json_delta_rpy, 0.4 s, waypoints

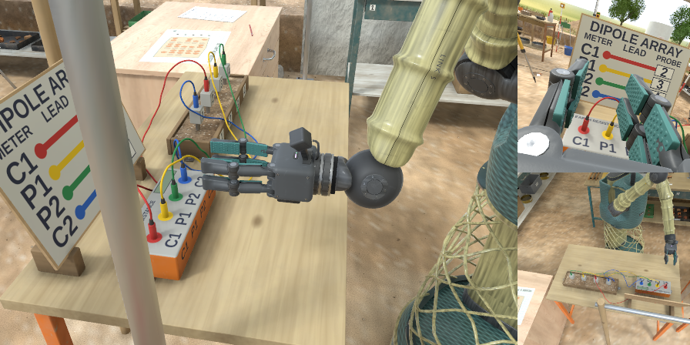R 763 -334 230, 62 -79 0, -79 -62 -1, 45. Camera 1107 128 606, -56 -61 -56, -74 68 0

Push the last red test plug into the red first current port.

{"done": true}
